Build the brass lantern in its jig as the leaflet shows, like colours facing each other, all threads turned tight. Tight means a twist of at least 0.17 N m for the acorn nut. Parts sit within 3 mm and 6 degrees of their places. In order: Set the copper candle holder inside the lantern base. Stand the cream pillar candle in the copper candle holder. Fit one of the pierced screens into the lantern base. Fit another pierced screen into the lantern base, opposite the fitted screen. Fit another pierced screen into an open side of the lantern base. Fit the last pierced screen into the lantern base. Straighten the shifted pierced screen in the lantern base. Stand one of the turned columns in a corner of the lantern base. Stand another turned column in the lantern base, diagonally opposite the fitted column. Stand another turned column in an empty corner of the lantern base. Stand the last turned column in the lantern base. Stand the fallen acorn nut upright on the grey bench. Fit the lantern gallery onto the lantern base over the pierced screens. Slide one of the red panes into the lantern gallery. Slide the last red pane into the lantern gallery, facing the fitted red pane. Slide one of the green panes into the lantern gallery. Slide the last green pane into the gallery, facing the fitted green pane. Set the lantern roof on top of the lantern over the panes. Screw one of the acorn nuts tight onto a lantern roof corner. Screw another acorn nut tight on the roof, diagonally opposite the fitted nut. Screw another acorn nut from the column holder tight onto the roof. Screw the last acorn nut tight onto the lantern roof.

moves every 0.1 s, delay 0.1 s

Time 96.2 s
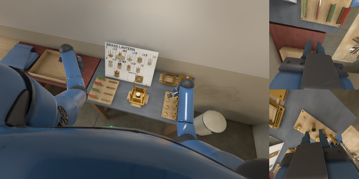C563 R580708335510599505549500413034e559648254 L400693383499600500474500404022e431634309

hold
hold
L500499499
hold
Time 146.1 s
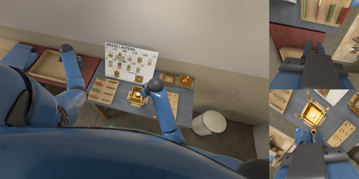C563 R517682332487596523587500550016e550649247 L400693383499600500474500404022e431634309

R500541500
R501544499
R501543499
R500536500
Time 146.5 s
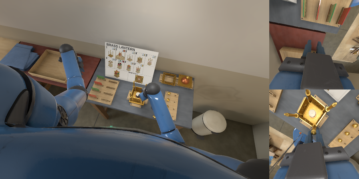C563 R517699333488597521587499550016e551650245 L400693383499600500474500404022e431634309

R500527500
R500516500
R500507499
R500502499
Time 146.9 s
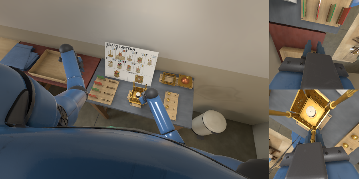C563 R517712333488597522587499550016e551650245 L400693383499600500474500404022e431634309

hold
hold
R500500500499500500511
hold
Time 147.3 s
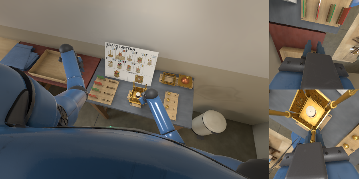C563 R517713333488597522587499550016e551650245 L400693383499600500474500404022e431634309

hold
hold
hold
hold
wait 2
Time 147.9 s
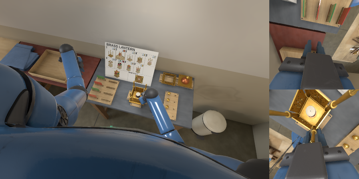C563 R517713333488597521587500550027e551650245 L400693383499600500474500404022e431634309

R500494499500498500500
R501489498501496500500
R506491494502494501500
R512497487502492502514
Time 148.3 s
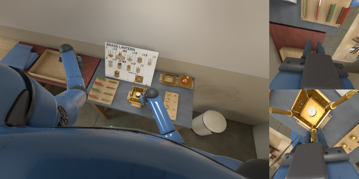C563 R518710331486597522584499555027e552650243 L400693383500600500474500404022e431634309

R519503478504489503500
R524507472505487504500
R527509469505486505500
R528509469506486506500
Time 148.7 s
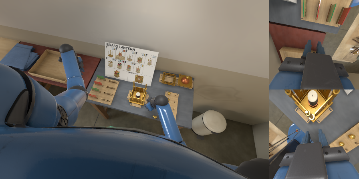C563 R526712322478594524574500568039e556651232 L400693383500600500474500404022e431634309

R527510469506486506500
R525511471504487505500
R517512479503490503500
R509513488502494502500
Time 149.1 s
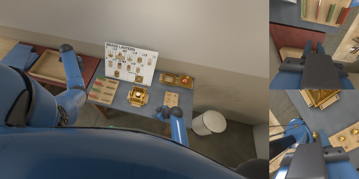C563 R538716309464590525559500581041e555649216 L400693383500600500474500404022e431634309

R504508495
hold
hold
hold
hold
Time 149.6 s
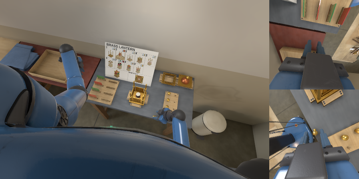C563 R539719307462589525556500583041e554649214 L400693383499600500474500404022e431634309

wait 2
R501506500
R501513500
R501517499
R501518499
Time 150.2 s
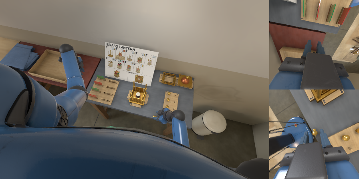C563 R539722307463589525556500583041e554649215 L400693383499600500474500404022e431634309

R501518499501500501500
R501516500
R501512500
R500507500
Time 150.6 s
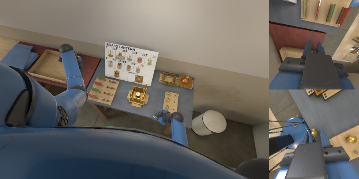C563 R540730307462589526556500583041e554649217 L400693383499600500474500404022e431634309

hold
hold
R500500500500500500460
hold
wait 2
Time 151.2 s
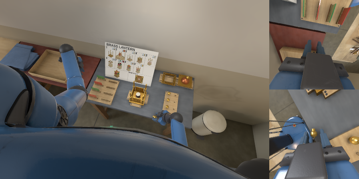C563 R540732307462589526556500583041e554650218 L400693383499600500474500404022e431634309

hold
hold
hold
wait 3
R500496499500493500500
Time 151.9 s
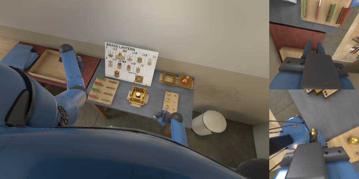C563 R540732307462589526556500583024e554650218 L400693383499600500474500404022e431634309

R499493498500487499500
R500493499498485496500
R500494500496485493500
R501496501496486489500
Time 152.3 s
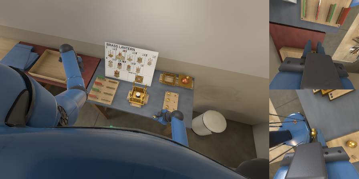C563 R540730306461590519542500591024e554650220 L400693383499600500474500404022e431634309

R501498501496488486500
R501498502496490485500
R502499502496490485500
R502499503497490484500
